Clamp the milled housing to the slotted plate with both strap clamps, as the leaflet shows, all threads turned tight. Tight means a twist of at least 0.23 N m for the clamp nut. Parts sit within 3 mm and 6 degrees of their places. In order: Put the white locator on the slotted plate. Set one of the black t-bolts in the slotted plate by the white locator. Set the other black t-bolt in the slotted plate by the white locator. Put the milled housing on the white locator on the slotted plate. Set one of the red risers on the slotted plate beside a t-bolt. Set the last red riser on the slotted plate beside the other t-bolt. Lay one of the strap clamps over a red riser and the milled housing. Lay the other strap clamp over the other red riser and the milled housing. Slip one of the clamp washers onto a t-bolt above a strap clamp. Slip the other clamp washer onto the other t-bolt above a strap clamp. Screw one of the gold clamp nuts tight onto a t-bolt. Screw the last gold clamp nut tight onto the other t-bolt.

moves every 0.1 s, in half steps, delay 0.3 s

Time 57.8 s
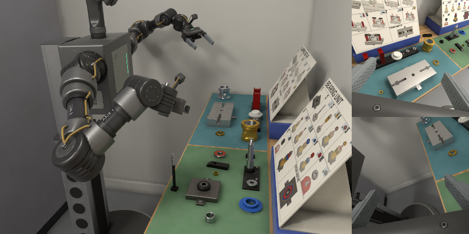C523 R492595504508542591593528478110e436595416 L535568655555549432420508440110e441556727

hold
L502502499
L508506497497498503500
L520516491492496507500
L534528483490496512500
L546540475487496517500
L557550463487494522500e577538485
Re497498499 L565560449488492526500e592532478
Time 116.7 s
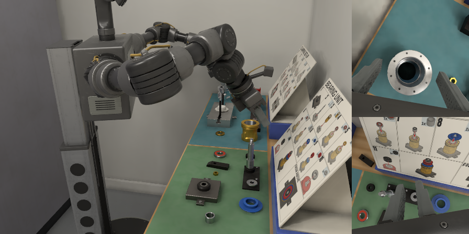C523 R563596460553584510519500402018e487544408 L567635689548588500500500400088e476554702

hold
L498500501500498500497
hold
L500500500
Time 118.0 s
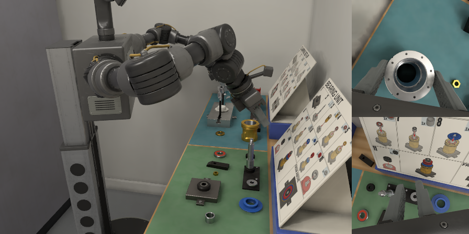C523 R563596460554584510519500402018e487544408 L568638688549587500501500400074e478556701

hold
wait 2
L500480500
L500456500
L501426497499496498500
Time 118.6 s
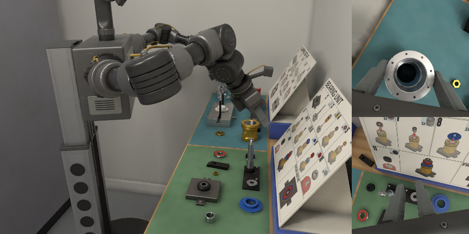C523 R563596460553584510519500402018e487544408 L568638688548587500501500400074e478556701

L497404492500494500500e489458500
L497390491502494499500e495446493
L499386490502494499500
L497390486500492500500
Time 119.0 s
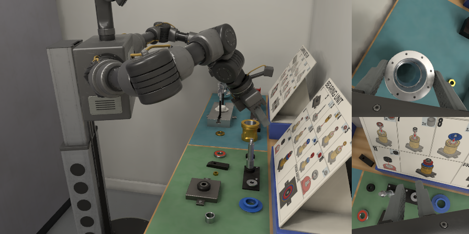C523 R563596461553584510519500402018e487544408 L568631689549587500502499400074e476553702

L498392475500490500500
L496402455500488500500
L495418432500486500500
L493446409500484500500e530454466
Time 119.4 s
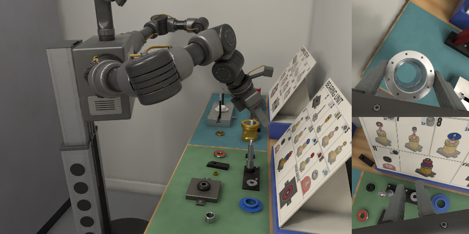C523 R563596460553584510519500402018e487544408 L567608687548588503507500400074e475543700

L493472396500484500500e538456459
L491490391502484499500e539448450
L487496392500484500500e542446440
L482496392500486500500e541440430
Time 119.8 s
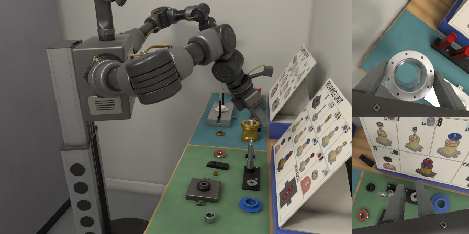C523 R563596460553584510519500402018e487544408 L567592674548588508517500401074e479533695

L477496394500486500500e541446426
L472496393500484500500e541444417
L470496394500484500500e539444407
L468500394500484500500e537450402
